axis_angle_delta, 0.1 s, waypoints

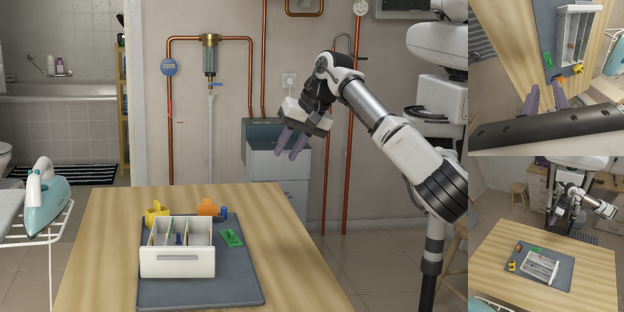R 575 -19 248, 37 -27 -89, 93 9 36, 26. Camera 850 1208 604, -12 -95 -28, -99 12 1

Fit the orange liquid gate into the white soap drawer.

position: 3.1 -3.9 -2.7; rotation: 0.47 -0.19 -0.86 17.8
